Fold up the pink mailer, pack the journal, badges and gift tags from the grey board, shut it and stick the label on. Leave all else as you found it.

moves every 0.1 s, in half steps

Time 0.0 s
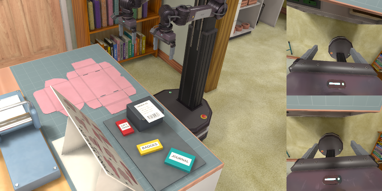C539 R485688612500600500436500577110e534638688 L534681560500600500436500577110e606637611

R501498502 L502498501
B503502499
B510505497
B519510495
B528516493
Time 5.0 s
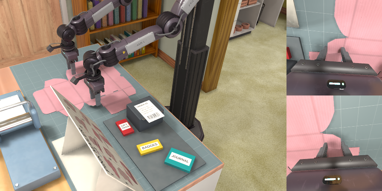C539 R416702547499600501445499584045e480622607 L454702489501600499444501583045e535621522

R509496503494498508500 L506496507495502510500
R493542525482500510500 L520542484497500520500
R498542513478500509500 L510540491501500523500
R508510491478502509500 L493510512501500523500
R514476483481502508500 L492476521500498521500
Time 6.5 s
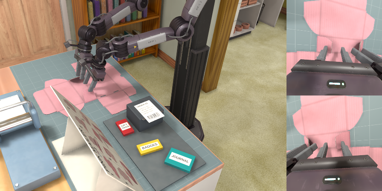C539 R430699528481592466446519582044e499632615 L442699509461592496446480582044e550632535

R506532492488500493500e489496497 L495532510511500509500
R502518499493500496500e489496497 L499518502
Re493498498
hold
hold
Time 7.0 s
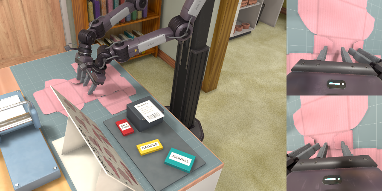C539 R430704527483590460447526581044e498632615 L441704510457590500447474581044e549632536

hold
hold
hold
L504498501
hold
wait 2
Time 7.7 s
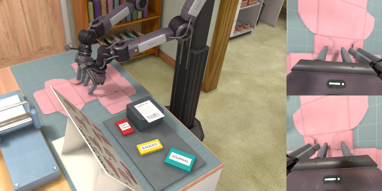C539 R430704527483590460447526581044e498632615 L442704510457590500447474581044e549632536

R495466510511498507500 L509468489489498493500
R487434520520498513500 L517436474480498487500
R485424542522500512500 L536424466479500485500
R490436566521500508500 L557436466485500484500
R513472580516498499500 L578470483495500483500
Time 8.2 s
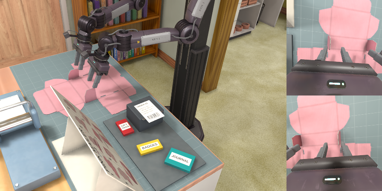C539 R428689538476594476444507583044e496634622 L451689502468594487444493583044e556634532

R538510585513498488500 L593508504506502484500
R555532588511498482500 L601530518513502481500
R561536586511498480500 L604536525515502481500
R563540586512500478500 L604540527515502481500
R563540584512498478500 L604542525515502481500
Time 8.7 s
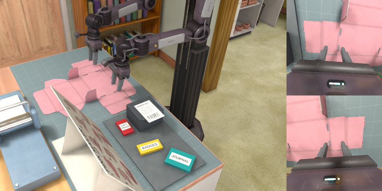C539 R443698562494599486445508583044e510637632 L480698508485599499445492583044e570637542

R560540582510498478500 L599540525516502483500
R553540574509498481500 L587540524514502483500
R533538542507500489500 L553540516509500489500
R514534511503500497500 L517534507
R504522499 L501520504
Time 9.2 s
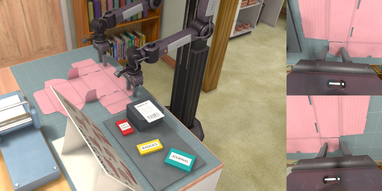C539 R453708574505600492445510583044e519637635 L495708512495600508444490583044e576637549

hold
hold
R503502495 L497502503
R507502489 L494502508
R510502484 L491502511
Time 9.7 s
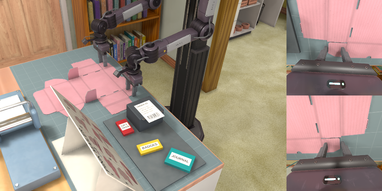C539 R453708574505600493445509583044e518637635 L494708513495600508444491582044e576637548

R510500484 L491500511500502500500
R509490489502500501500 L492488509496502499500
R511476486507500504500 L491476511493502496500
R511460482509500508500 L489460518490500495500
R513458481507498508500 L487458520491500497500
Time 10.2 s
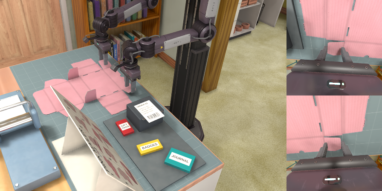C539 R454703572501600500445500584045e514638639 L493703513500600500444500583045e577638544

R500498500495498510500 L502500501495502510500
R485540521482500510500 L517542480498502521500
R495538512476500509500 L508538491499500525500e536498508
R512510490478500509500 L493508512499498523500
R514476483481502508500 L489476520500498521500
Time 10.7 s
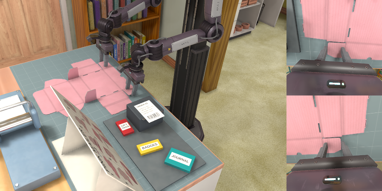C539 R454707573491599486445507583045e520637645 L494707513484599496444494583045e586637544

R513452481483500507500 L489454520501500518500
R521446471485500505500 L482446530503500516500
R526452463486500502500 L476450538504500513500
R529462456490500501500 L471462544505500509500
R534474452494500500500 L469476549502500506500
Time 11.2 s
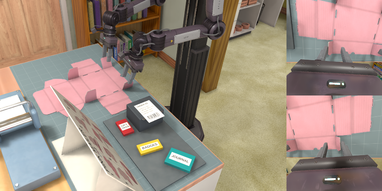C539 R460694563487596475445514582044e526636646 L487694522472596499445485582044e589636550

R535494450492502507500 L464494553497498509500
R535512450487504512500 L467512550492496515500
R530526460486502508500 L475526543497498518500
R524534470484502503500 L483536534503498516500
R517538480485500498500 L488538522508498512500
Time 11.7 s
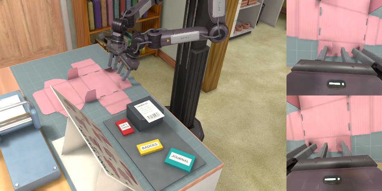C539 R467699553481592465446520582044e522636649 L480699533461592495445481581044e591636542

R508532491488500495500 L495532512511500509500
R504518499494500495500 L500518506
R502506501
hold
hold
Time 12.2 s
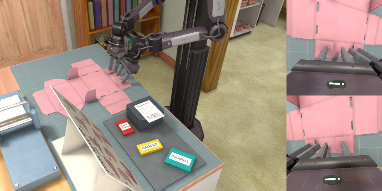C539 R468704551483590460446526580044e526636647 L479704534457590500446475580044e591636546

hold
R493470511508500506500 L505470490490500495500
R483440520519500513500 L510438478481500487500
R469428530521500515500 L516428462481500485500
R453434537520498511516 L519436444483500486516
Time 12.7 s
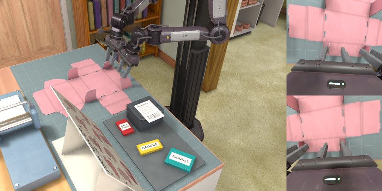C539 R464693555476593470445512583044e517636652 L481693529464593490445487582044e591636538

R435460540516498499500 L513462423492500486500
R421492542516500491528 L509490410501500483528
R418518541514500485500 L508516408511500480500
R418530539513498481500 L507534410513502480500
R421542536512498478500 L504544415515502481500
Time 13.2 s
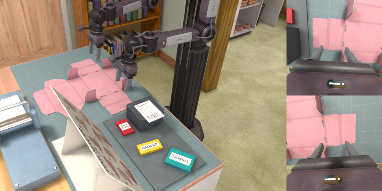C539 R440693568488598485444506583072e515638639 L484694503482598494444495583072e578638544

R426548532512498478500 L503548418515502481500
R433550528513498480500 L501548427515502481500
R441546526511500482500 L502546437513500481500
R465540515507500489500 L502540464507500489500
R491534505 L501532489
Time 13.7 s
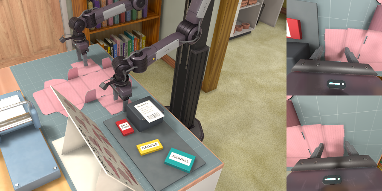C539 R425707573505600494444507583072e498635625 L483707487497600507445493583072e559635534

R505518503 L503518503
hold
hold
hold
R505502496 L500502506
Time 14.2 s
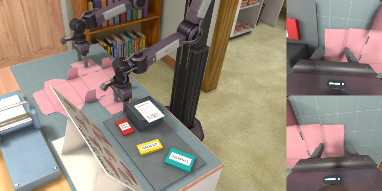C539 R425708573504600495444506583072e498634625 L483708487496600505445493583072e559634533

R508502493 L497502509
R511500488 L494500514
R511498488 L493498517500500500500
R508490491503500503500 L495490512497500497500
R509478489508500506500 L493478512493500496500
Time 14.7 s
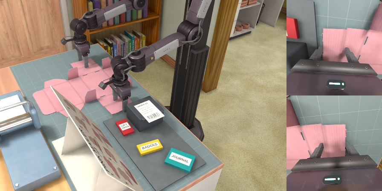C539 R426707572501600498445502583073e498635626 L482707488499600502444498583073e559635533

R514466485511500507500 L491466517490500495500
R517458480511498507500 L487458525488502493500
R521460473508498506500 L482458530490502495500
R520470475504500505500 L483470528496500499500
R496504507489498505500 L507506494500500513500
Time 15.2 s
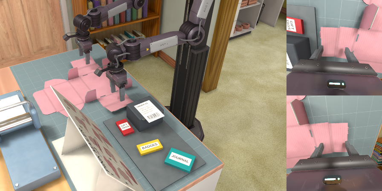C539 R429698568494600506444492583072e495634629 L480698492503600492444508583072e561634530

R473540542475498507500 L529540458503502524500
R481546535469500509500 L524546468503502530500
R502536506470500511500 L504536501501500533500
R509512489478500511500 L494512514499498525500
R511486486487502506500 L491486517498498515500
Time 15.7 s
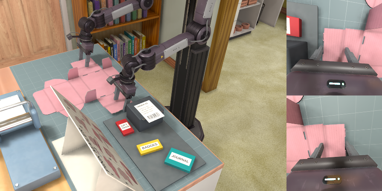C539 R426706572486598483444506583072e507637633 L483706488479598493444494583073e570637538

R511458482490502503500 L489458518501500510500
R519442473489500499500 L481442529505502509500
R531444457491498497500 L472444546507502508500
R540460444494498493500 L465460556507500504500
R544484437503498495500 L460484562505500494500
